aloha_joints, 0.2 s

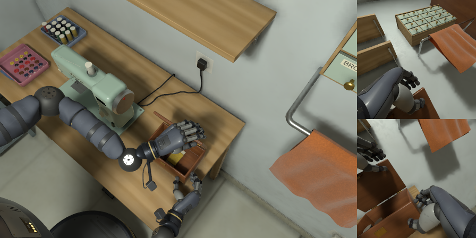R joints -14 7 4 110 -140 20 -143, 528 -205 811, 65 68 -34, 75 -64 17, 39, tips 15 17 124, 21 74 125, 4 68 125, -13 66 122, -28 69 110. L joints 76 4 -102 89 -29 -62 109, 608 -188 984, 76 -41 -50, -44 24 -86, 35, tips 15 -19 124, 21 -70 126, 5 -70 125, -13 -70 121, -28 -71 109. Torso joints 651. Camera 287 -367 1790, 37 30 -88, 63 -78 0
[1.322, 0.076, -1.780, 1.552, -0.511, -1.085, 1.897, 0.37, 0.015, -0.019, 0.124, 0.021, -0.070, 0.126, 0.005, -0.070, 0.125, -0.013, -0.070, 0.121, -0.028, -0.071, 0.109, -0.241, 0.121, 0.072, 1.926, -2.437, 0.348, -2.497, 0.40, 0.015, 0.017, 0.124, 0.021, 0.074, 0.125, 0.004, 0.068, 0.125, -0.013, 0.066, 0.122, -0.028, 0.069, 0.110, 0.651]

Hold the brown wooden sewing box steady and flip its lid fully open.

[1.360, 0.054, -1.760, 1.437, -0.454, -0.984, 1.910, 0.37, 0.015, -0.019, 0.123, 0.021, -0.070, 0.126, 0.005, -0.070, 0.125, -0.013, -0.071, 0.121, -0.028, -0.072, 0.109, -0.241, 0.119, 0.072, 1.927, -2.439, 0.350, -2.496, 0.40, 0.015, 0.018, 0.124, 0.021, 0.073, 0.125, 0.004, 0.067, 0.125, -0.013, 0.066, 0.122, -0.027, 0.068, 0.110, 0.651]
